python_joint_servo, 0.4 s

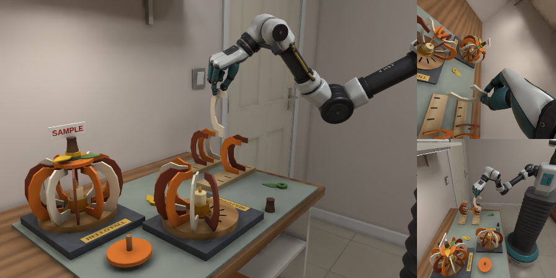R joints 42 34 97 23 -92 -14, 564 -465 314, 14 -33 -94, 99 12 10, 0, tips 15 39 124, 16 55 126, 6 44 66, -10 41 59, -21 41 53. Torso joints 449. Base. Camera 929 436 422, -34 -91 -25, -94 35 1
arm.servo_j([0.728, 0.589, 1.687, 0.395, -1.606, -0.245])
arm.gripper.move(0.000)
arm.move_thumb(0.015, 0.039, 0.124)
arm.move_index(0.016, 0.055, 0.126)
arm.move_middle(0.006, 0.044, 0.066)
arm.move_ring(-0.010, 0.041, 0.059)
arm.move_little(-0.021, 0.041, 0.053)
torso.move(0.449)
base.move(0.000, 0.000, 0.000)

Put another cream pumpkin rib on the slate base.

arm.servo_j([0.743, 0.399, 1.611, 0.102, -1.582, -0.180])
arm.move_thumb(0.016, 0.046, 0.122)
arm.move_index(0.017, 0.047, 0.123)
arm.move_middle(0.006, 0.044, 0.065)
arm.move_ring(-0.011, 0.042, 0.059)
